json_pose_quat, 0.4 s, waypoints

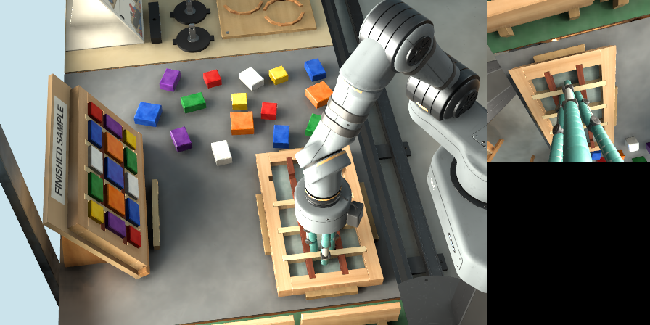R 373 29 28, -6 0 -100, 87 50 -5, 24. Base. Camera 589 787 1351, -5 -60 -80, -99 12 -2
{"arm": {"position": [0.373, 0.029, 0.028], "rotation": [0.025, -0.502, -0.864, 0.014], "gripper": 0.024}, "base": [0.000, 0.000, 0.000]}

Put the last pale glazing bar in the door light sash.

{"arm": {"position": [0.380, 0.022, 0.049], "rotation": [0.021, -0.517, -0.856, 0.017], "gripper": 0.025}}
